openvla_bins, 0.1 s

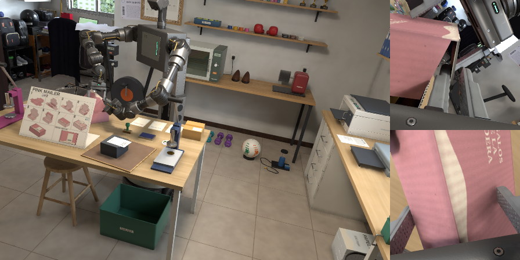R -704 -220 2119, -16 96 21, -75 2 -66, 100. L -617 -198 2074, -64 -43 64, 69 -69 23, 13. Base. Camera 914, 13 -90 -42

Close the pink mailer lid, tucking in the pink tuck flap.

128 128 128 128 128 128 231 135 132 120 128 128 128 30 128 128 128
